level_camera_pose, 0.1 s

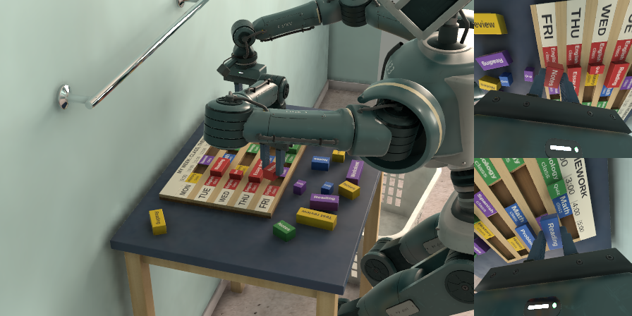R -4 914 1764, 1 100 -2, -88 2 48, 29. L 55 913 1433, 0 100 0, -80 0 60, 29. Base. Camera 983, -2 52 85, 100 3 0
R499728691501600498412502548029 L514728608500600500420500560029 B500500500

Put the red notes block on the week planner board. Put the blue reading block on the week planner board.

R494731698500600500407501536017 L515731612500600500409500541017
